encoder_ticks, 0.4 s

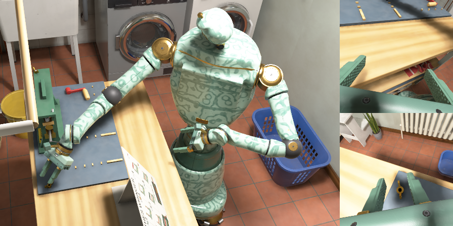R joints 54 34 -18 56 40 -66 -142, 693 -519 81, 65 -28 -71, -40 -92 1, 40. L joints 62 36 -88 126 67 -39 10, 314 -64 89, 0 -85 -53, -100 -1 1, 110. Torso joints 343. Base. Camera 1549 125 1532, -69 -14 -71, -29 95 9
2661,2440,1842,2683,2506,1293,437,40,2758,2454,1042,3480,2816,1607,2157,110,343,0,0,2048

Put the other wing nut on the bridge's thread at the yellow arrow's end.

2651,2426,1836,2659,2473,1320,464,40,2757,2453,1041,3477,2815,1609,2155,110,343,0,0,2048
